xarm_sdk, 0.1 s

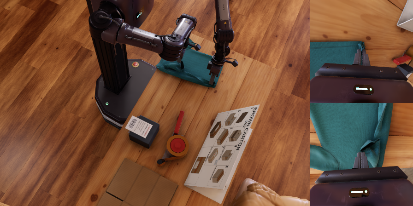R 319 65 37, 3 -13 -99, 19 -97 14, 1. L 532 39 29, 8 -42 -90, 18 -89 43, 3. Base. Camera 713 -864 1624, -21 36 -91, 86 51 0
right.set_servo_cartesian([318.9, 65.1, 37.3, 172.0, -0.2, 11.3])
right.set_gripper_position(5)
left.set_servo_cartesian([532.1, 39.1, 29.2, 154.8, 0.2, 11.2])
left.set_gripper_position(26)
base.move(0.0, 0.0, 0.0)

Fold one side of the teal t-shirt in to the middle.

right.set_servo_cartesian([318.8, 65.8, 37.7, 172.0, -0.2, 11.3])
right.set_gripper_position(120)
left.set_servo_cartesian([532.6, 38.3, 28.6, 156.0, 0.3, 11.2])
left.set_gripper_position(142)
base.move(-0.1, -0.2, 0.0)
